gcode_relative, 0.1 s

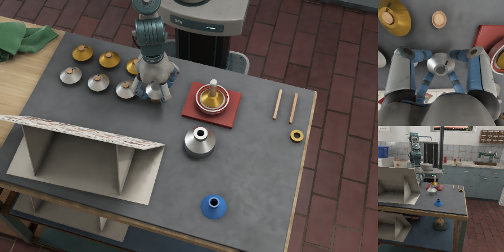R 452 -11 70, 0 0 -100, 72 70 0, 62, tips 0 -41 157, 40 0 157, 0 41 157, -41 0 157. Base. Camera 1201 278 1238, -48 -12 -87, -25 97 0

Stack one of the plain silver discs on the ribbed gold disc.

G91 G1 X-1.2 Y14.2 Z15.4 A-0.5 B-0.1 C3.3 S47.8
